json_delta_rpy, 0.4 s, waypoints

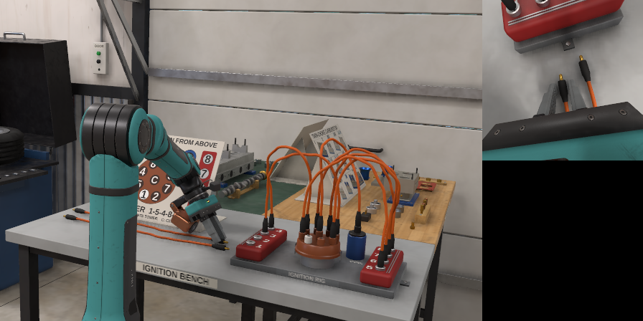R 566 36 18, 1 -57 -82, -100 -2 0, 24. Base. Camera -795 -722 539, 87 45 -18, 46 -88 5

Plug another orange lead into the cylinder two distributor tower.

{"arm": {"position": {"x": -0.2, "y": -0.6, "z": -0.1}, "rotation": {"roll": 0.0, "pitch": -0.4, "yaw": 0.0}, "grip": 0.00}, "base": {"forward": 0.0, "left": -0.1, "turn_left": 0.0}}
